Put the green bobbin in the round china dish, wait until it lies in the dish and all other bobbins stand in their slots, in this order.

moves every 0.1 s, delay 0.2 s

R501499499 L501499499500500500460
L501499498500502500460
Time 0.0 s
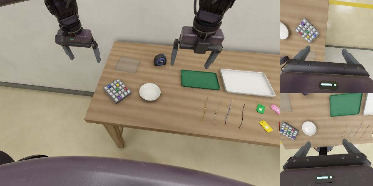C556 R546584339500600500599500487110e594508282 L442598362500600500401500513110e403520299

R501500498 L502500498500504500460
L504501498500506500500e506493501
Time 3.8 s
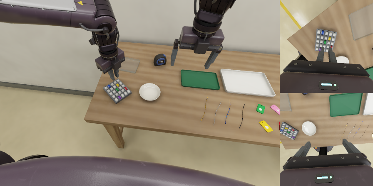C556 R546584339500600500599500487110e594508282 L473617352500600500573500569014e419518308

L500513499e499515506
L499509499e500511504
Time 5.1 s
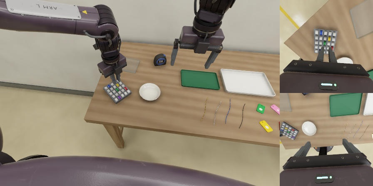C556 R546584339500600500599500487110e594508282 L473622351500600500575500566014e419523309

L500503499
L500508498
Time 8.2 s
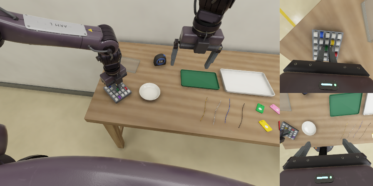C556 R546584339500600500599500487110e593509284 L472636351500600501575500566014e419531313

hold
hold
L499512498499500499500
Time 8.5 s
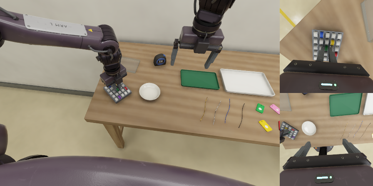C556 R546584340500600500599500487110e593509284 L472636351499600501576500565013e419531313

hold
hold
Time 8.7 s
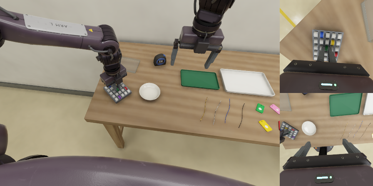C556 R546584340500600500599500487110e593509284 L472636351499600500576500566011e419531313

L500509498
L500507498
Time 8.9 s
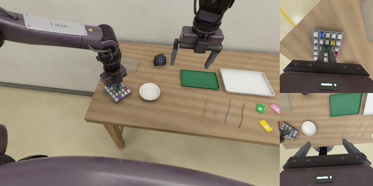C556 R546584340500600500599500487110e593508284 L472636351500600500576500566011e419531313

L500504499
L500502499
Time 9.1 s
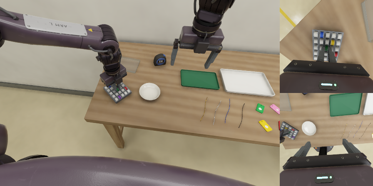C556 R546584339500600500599500487110e593508284 L472636351500600500576500566011e419530313

L500499499
L500497499
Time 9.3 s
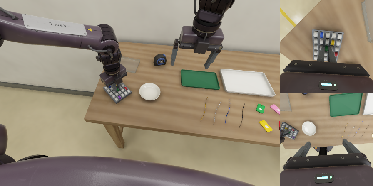C556 R546584339500600500599500487110e593508283 L472636350500600500576500566011e419530312

L500495499
L500493498
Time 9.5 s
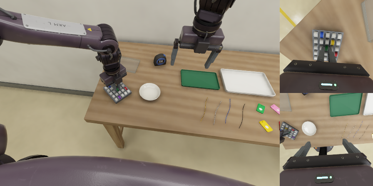C556 R546584339500600500599500487110e593508282 L472636350500600500576500566011e419530312

L500492498
L500492498
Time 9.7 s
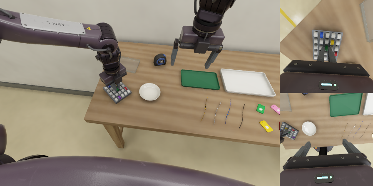C556 R546583339500600500599500487110e594508282 L472634350500600500576500566011e418529311

L500490499
L500489500
